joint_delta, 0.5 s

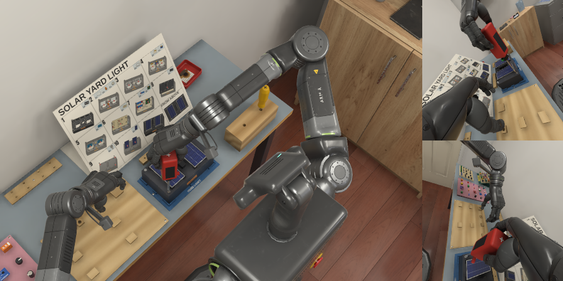R joints 120 37 -105 125 87 -45 39, 370 -7 1067, 1 5 -100, 57 82 5, 35, tips 14 20 124, 24 70 125, 7 70 125, -10 44 56, -22 42 50. L joints 85 59 -84 108 113 -53 -38, 433 150 986, 3 -14 -99, -20 97 -14, 64, tips 15 -8 124, 24 -86 125, 6 -86 125, -10 -40 66, -22 -39 60. Torso joints 299. Base. Camera -116 462 2347, 30 -41 -86, -73 -68 6

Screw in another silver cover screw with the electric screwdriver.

R496499497502492502504485t507548479i496475491m498476489r500500500l501499501 Lt500500500i500500500m500500500r500500500l500500500 B500500500
